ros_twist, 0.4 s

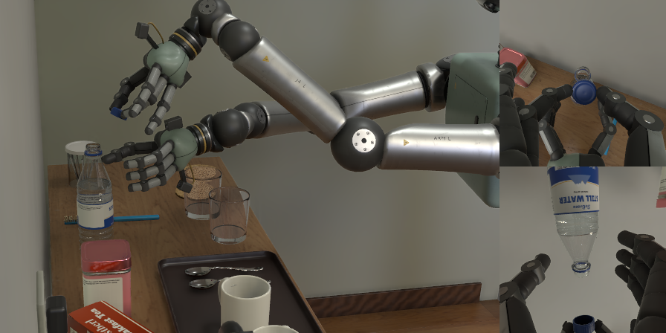R 847 182 165, 87 47 -16, -47 88 0, 79, tips 0 -49 145, 23 48 146, 0 48 146, -23 48 146. L 842 175 274, 68 35 -64, 45 -89 -1, 26, tips 0 25 145, 23 -80 144, 0 -19 146, -23 -80 144. Camera 771 1621 700, -10 -93 -35, -99 10 3

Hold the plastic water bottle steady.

right_twist: {linear: {x: -0.003, y: -0.002, z: 0.002}, angular: {x: 0.00, y: 0.00, z: 0.00}}
right_gripper: {position: 0.079}
right_thumb: {thumb_x: 0.000, thumb_y: 0.000, thumb_z: 0.000}
right_index: {index_x: 0.000, index_y: 0.000, index_z: 0.000}
right_middle: {middle_x: 0.000, middle_y: 0.000, middle_z: 0.000}
right_ring: {ring_x: 0.000, ring_y: 0.000, ring_z: 0.000}
left_twist: {linear: {x: -0.002, y: -0.005, z: 0.000}, angular: {x: 0.00, y: 0.00, z: 0.00}}
left_gripper: {position: 0.011}
left_thumb: {thumb_x: 0.000, thumb_y: 0.000, thumb_z: 0.000}
left_index: {index_x: 0.000, index_y: 0.000, index_z: 0.000}
left_middle: {middle_x: 0.000, middle_y: 0.000, middle_z: 0.000}
left_ring: {ring_x: 0.000, ring_y: 0.000, ring_z: 0.000}
